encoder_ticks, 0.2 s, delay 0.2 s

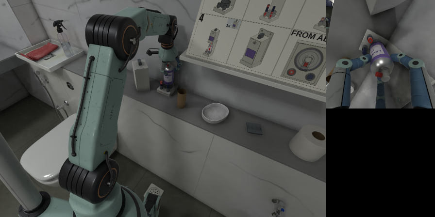R joints 10 22 77 3 59 8, 579 -98 133, 21 -3 -98, 93 -31 21, 46, tips 0 -31 146, 29 17 146, -25 15 146. Torso joints 166. Base. Camera -200 -249 642, 69 16 -71, 23 -97 0
2162,2293,2921,2077,2716,2136,46,0,-31,146,29,17,146,-25,15,146,166,0,0,2048

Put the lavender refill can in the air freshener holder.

2164,2315,2904,2083,2728,2132,32,0,-10,138,2,0,133,-1,1,133,166,0,0,2048
